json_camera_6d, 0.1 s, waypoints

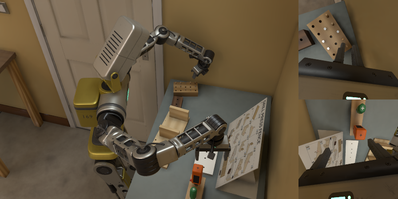R 254 236 1315, 5 69 72, -100 1 7, 104. L 283 -145 1960, -20 44 88, 74 -51 43, 19. Base. Camera 1445, -5 -69 -73
{"right": {"position": [0.254, 0.236, 1.315], "rotation": [-0.037, 0.725, -0.687, -0.998, 0.011, 0.065], "gripper": 0.104}, "left": {"position": [0.283, -0.145, 1.960], "rotation": [-0.637, -0.739, 0.221, 0.744, -0.512, 0.430], "gripper": 0.019}, "base": [0.000, 0.000, 0.000]}

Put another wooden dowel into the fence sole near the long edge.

{"right": {"position": [0.253, 0.235, 1.314], "rotation": [-0.039, 0.734, -0.678, -0.998, 0.004, 0.062], "gripper": 0.104}, "left": {"position": [0.285, -0.139, 1.967], "rotation": [-0.636, -0.739, 0.222, 0.743, -0.510, 0.432], "gripper": 0.019}, "base": [0.000, 0.000, 0.001]}
